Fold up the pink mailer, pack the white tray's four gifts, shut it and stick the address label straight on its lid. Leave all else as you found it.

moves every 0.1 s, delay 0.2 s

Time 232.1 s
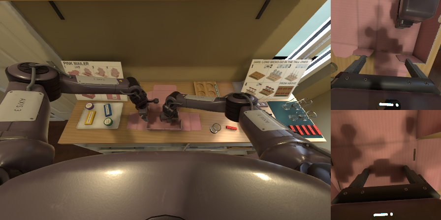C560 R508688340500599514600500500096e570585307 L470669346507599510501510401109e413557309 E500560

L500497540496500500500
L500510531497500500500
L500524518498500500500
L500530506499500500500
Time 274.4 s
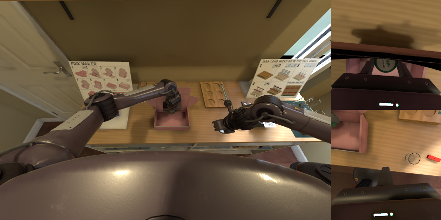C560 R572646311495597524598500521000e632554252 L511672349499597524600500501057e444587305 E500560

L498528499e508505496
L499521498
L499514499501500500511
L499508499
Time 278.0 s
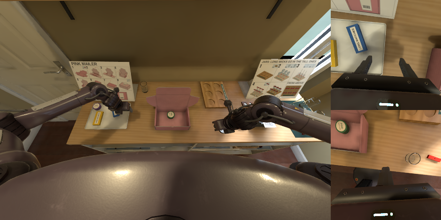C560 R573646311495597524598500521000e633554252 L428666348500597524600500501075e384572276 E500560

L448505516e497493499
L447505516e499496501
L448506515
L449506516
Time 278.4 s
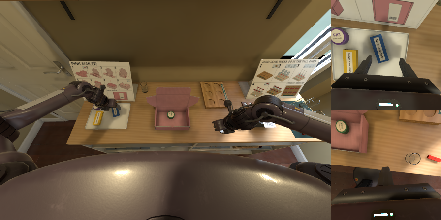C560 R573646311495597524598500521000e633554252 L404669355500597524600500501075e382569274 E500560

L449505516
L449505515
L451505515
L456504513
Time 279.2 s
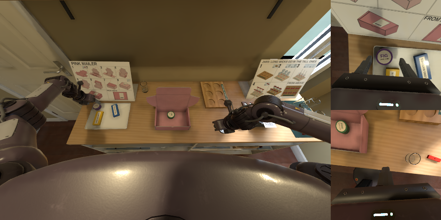C560 R573645311495597524598500521000e633554251 L367674367501597524600499501075e395573289 E500560

hold
hold
hold
hold
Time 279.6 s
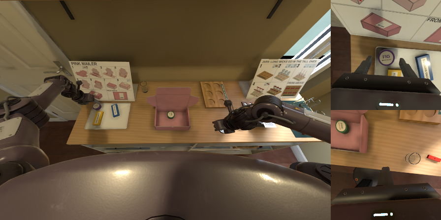C560 R573645311495597524598500521000e633554252 L366673367500597524600500501075e395573289 E500560

L503499498
L504498497
hold
hold
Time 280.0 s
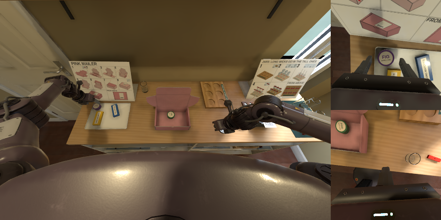C560 R573645311495597524598500521000e633554251 L367674367500597524600500501075e394573289 E500560

hold
hold
L501507498
L501515498
L501521498
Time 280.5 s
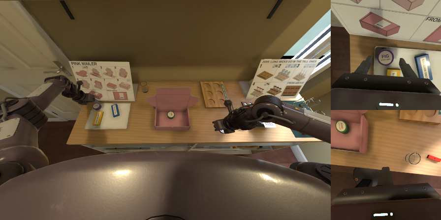C560 R573645311495597524598500521000e633554252 L367673367500597524600500501075e394573288 E500560

L500521498500500500460e538516523
L501516500501500501460e528513514
L501509500501500501460e513509504
L501505496500500500460e504505500
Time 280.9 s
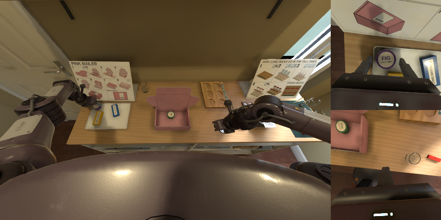C560 R573645311495597524598500521000e633554251 L367683367500597523600500501075e407580296 E500560

L501501495500500500460
L501501496500500500490
L502502496500500500490
L502501496500500500490
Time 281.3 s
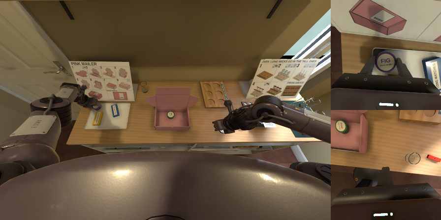C560 R573645311495597524598500521000e633554252 L366685368500597524600500501057e407580297 E500560

hold
hold
hold
hold
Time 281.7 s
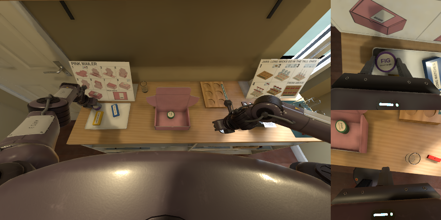C560 R573645311495597524598500521000e633554252 L366685368500597525600500501057e407580296 E500560

hold
L501489496499500500500e482486494
L502475495e463472485
L507461495
L516456492
L531465488
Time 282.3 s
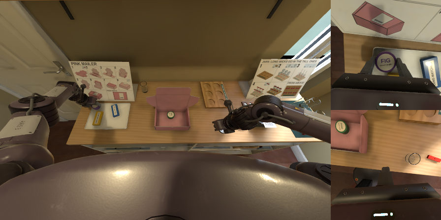C560 R573646311495597524598500521000e633554251 L367680367499597524600501501057e398574292 E500560

L545479485
L553490484
L554495483
L552497482
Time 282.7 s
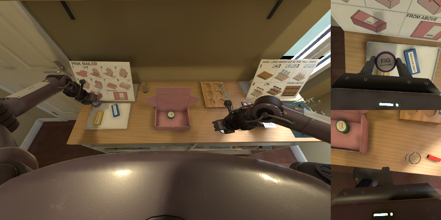C560 R573646311495597524598500521000e633554252 L382666362499597524600501501057e383563279 E500560

L551497482
L552497482e501500502
L553496482e504501507
L553496483e506504509
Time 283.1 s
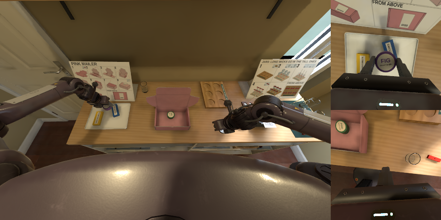C560 R573646311495597524598500521000e633554252 L405665355499597524600500501057e381563276 E500560

L552497482e508506511
L552497482e510508513
L552497482e513509516
L552497482e516510519
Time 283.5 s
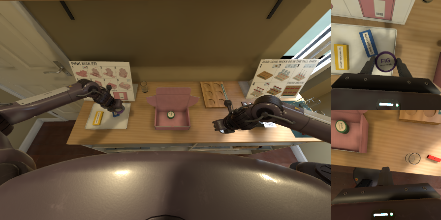C560 R573646311495597524598500521000e633554252 L428663348499597524600500501057e384565280 E500560

L551496483e519510521
L552496484e523511523
L552496485e528512525
L553496487e533513526
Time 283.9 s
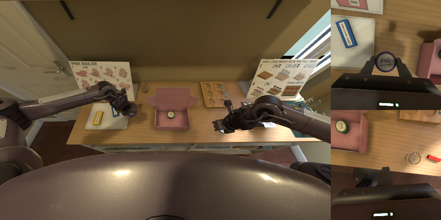C560 R573646311495597524598500521000e633554252 L451662341499597524600500501057e392570289 E500560

L553496490e538509528
L553495491e542506528
L553495492e544507525
L553495492e547507521
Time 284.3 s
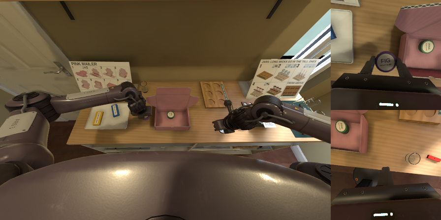C560 R573646311495597524598500521000e633554252 L471661336500597524600500501057e403574297 E500560

L553495492e549506518
L552494491e550505514
L550496491e550499512
L538504494e541494509
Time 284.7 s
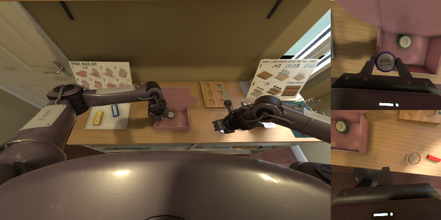C560 R573646311495597524598500521000e632554252 L495659333499597524600500501057e424576307 E500560

L524514496e526499503
L510511498
L501504498
hold
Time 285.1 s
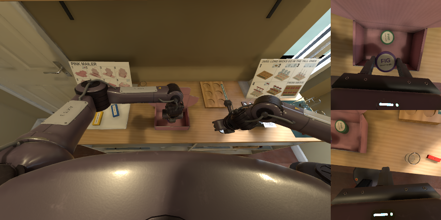C560 R572646311495597524598500521000e631554252 L512662331499597523600501501057e441576310 E500560

hold
hold
hold
L499499499
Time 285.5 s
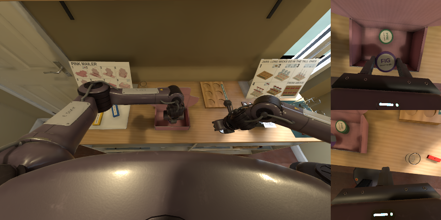C560 R572646311495597524598500521000e632554252 L513663331500597524600500501057e442576310 E500560

L497499499
hold
hold
hold
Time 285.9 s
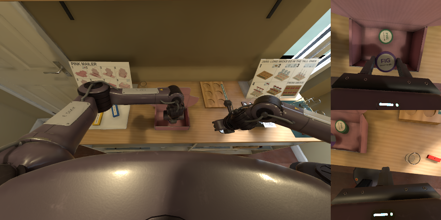C560 R572646311495597524598500521000e632554252 L512663331499597524600500501057e441576310 E500560

hold
L500509499
L499521499
L498529499
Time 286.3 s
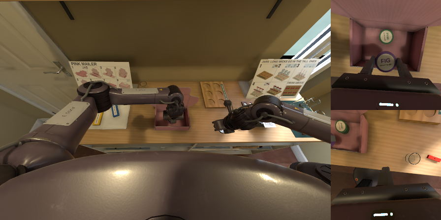C560 R572646311495597524598500521000e632554252 L513663331500597524600500501057e442577310 E500560

L499532499
L499532499e503518491
L499528499e502518490
L499522498
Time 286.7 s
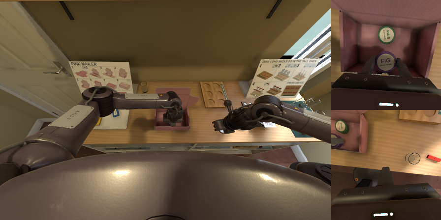C560 R572646311495597524598500521000e632554252 L512677331499597523600501501057e443584307 E500560

L499515499501500499511
L499507499
L499502499500500500500
hold
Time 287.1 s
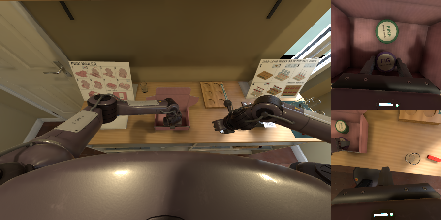C560 R572646311495597524598500521000e632554252 L513685331500597524600500501057e443587305 E500560

hold
hold
hold
hold
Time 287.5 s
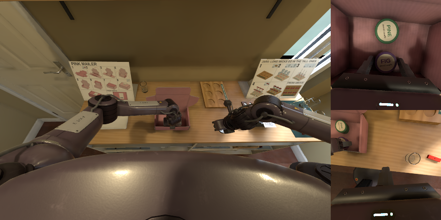C560 R572646311495597524598500521000e632554252 L513686331500597524600500501068e444588304 E500560

hold
hold
L498499499
hold
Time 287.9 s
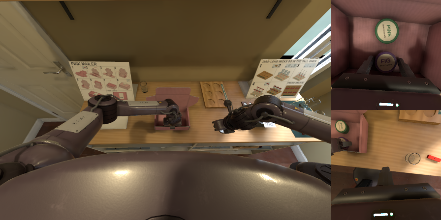C560 R572646311495597524598500521000e632554252 L513686331500597524600500501068e444588305 E500560

hold
L499499499
hold
L499496499
L499483499
L499467499
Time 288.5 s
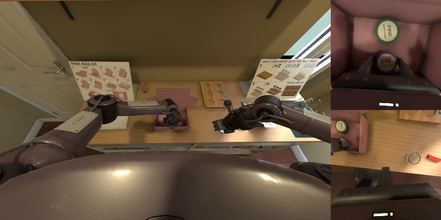C560 R572646311495597524598500521000e632554252 L512686331500597524600500501068e443587305 E500560

L498455499e495484509
L495450500e493481510
L481456502e482481508
L465467503
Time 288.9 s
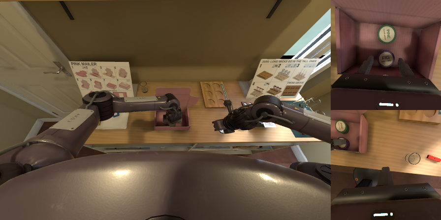C560 R572646311495597524598500521000e632554252 L512670331500597524600500501068e439581308 E500560

L452483505
L446497506
L444504507500499500500
L445504506
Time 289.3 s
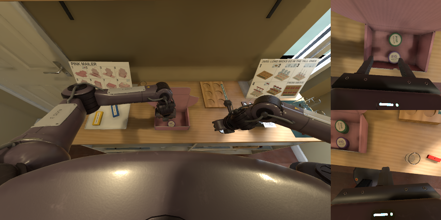C560 R572646311495597524598500521000e632554252 L496659333500597524600500501068e421576306 E500560

L445504505e456488480
L445504505
L445504505
L445505505
